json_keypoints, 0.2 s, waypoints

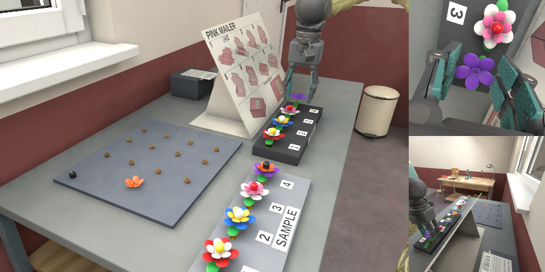R 457 -356 84, 0 0 -100, 95 -31 0, 51. Base. Camera 594 530 404, 13 -87 -48, -99 -16 1
{"arm": {"points": [456.6, -356.5, 204.1, 423.0, -344.8, 84.1, 490.4, -367.0, 84.1]}, "base": [0.0, 0.0, 0.000]}

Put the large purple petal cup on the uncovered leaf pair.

{"arm": {"points": [457.0, -363.1, 202.8, 423.8, -351.5, 82.8, 490.4, -373.5, 82.8]}}
